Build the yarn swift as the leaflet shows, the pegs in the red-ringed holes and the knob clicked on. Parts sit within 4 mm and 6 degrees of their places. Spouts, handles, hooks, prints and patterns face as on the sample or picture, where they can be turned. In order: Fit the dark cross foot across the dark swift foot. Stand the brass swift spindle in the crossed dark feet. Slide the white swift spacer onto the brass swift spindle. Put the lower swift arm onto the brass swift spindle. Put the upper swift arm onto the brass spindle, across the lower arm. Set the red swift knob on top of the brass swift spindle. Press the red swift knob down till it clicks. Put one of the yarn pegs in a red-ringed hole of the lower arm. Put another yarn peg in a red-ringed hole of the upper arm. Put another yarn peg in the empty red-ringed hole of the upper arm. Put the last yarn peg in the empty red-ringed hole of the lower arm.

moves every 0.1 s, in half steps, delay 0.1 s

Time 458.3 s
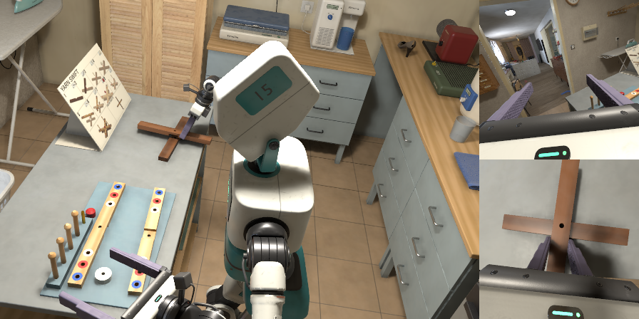C538 R475780645464593494518513597039e571711624 L453686389410507543543510590128e549748363

R500502507
R501502504510500497500e500502500
R500504500518500494500
R500506497517500492500
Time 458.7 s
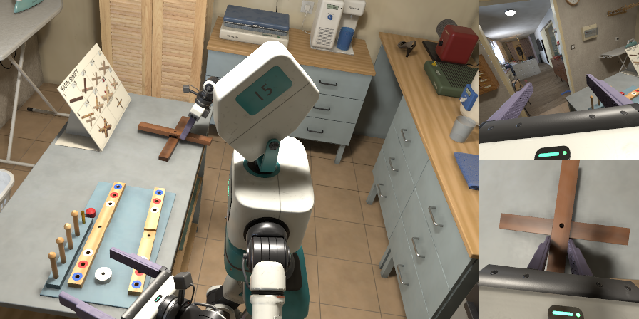C538 R476781646465593497518510598039e570711624 L453686389410507543543510590128e549748363

R502510499511500492500
R504508499506500495500
R506502498
R509500498
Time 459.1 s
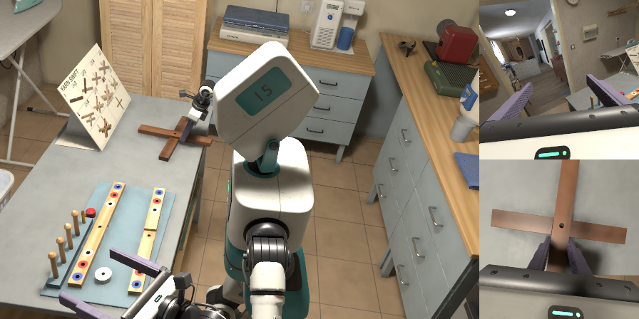C538 R476783646470595506519500598039e569710624 L453686389410507543543510590128e549748363

R507502500
R504506499501500504500
R503510498502500506500
R502510499501500504500
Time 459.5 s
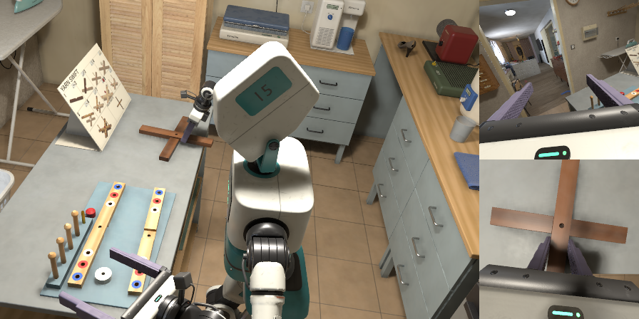C538 R477784645468595506519500598039e571710624 L453686389410507543543510590128e549748363

R500508500
hold
R500500500501500502500
hold
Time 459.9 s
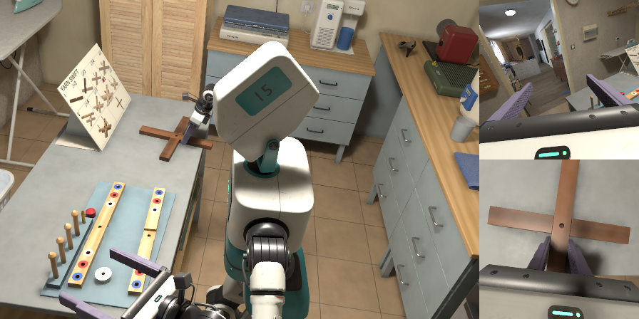C538 R477786645466594507519500598039e572710623 L453686389410507543543510590128e549748363

hold
R500502500500500500517
hold
hold
hold
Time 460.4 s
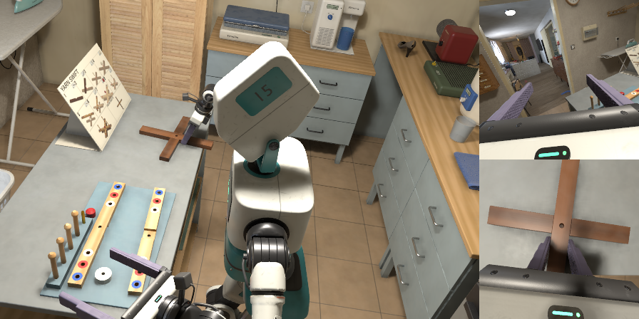C538 R477786645466594507519500598039e572710623 L453686389410507543543510590128e549748363

hold
hold
hold
hold
R500486500
